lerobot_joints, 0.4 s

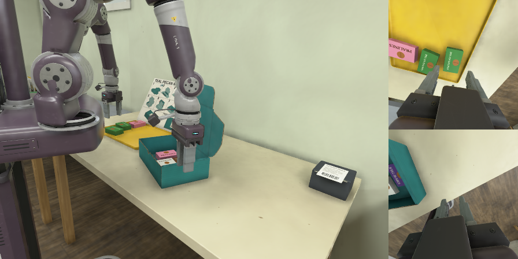R joints 17 10 38 115 0 18 -17, 330 -271 151, 0 0 -100, 0 -100 0, 30. L joints 54 25 34 103 0 18 -113, 261 462 109, 0 0 -100, -87 -50 0, 66. Torso joints 740. Base. Camera 64 -799 451, 46 83 -32, 88 -46 5
{"right_j1.pos": 17.1, "right_j2.pos": 9.7, "right_j3.pos": 37.9, "right_j4.pos": 114.7, "right_j5.pos": 0.1, "right_j6.pos": 17.8, "right_j7.pos": -17.3, "right_grip.pos": 32, "left_j1.pos": 53.6, "left_j2.pos": 25.3, "left_j3.pos": 33.5, "left_j4.pos": 103.1, "left_j5.pos": -0.4, "left_j6.pos": 18.0, "left_j7.pos": -113.2, "left_grip.pos": 70, "t1.pos": 740.0, "forward.pos": 0.0, "left.pos": 0.0, "turn_left.pos": 0.0}

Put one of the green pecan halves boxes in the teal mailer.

{"right_j1.pos": 17.2, "right_j2.pos": 9.7, "right_j3.pos": 37.9, "right_j4.pos": 114.7, "right_j5.pos": 0.2, "right_j6.pos": 17.8, "right_j7.pos": -17.5, "right_grip.pos": 32, "left_j1.pos": 53.9, "left_j2.pos": 37.8, "left_j3.pos": 37.0, "left_j4.pos": 95.0, "left_j5.pos": -0.7, "left_j6.pos": 10.2, "left_j7.pos": -113.2, "left_grip.pos": 70, "t1.pos": 740.1, "forward.pos": 0.0, "left.pos": 0.0, "turn_left.pos": 0.0}
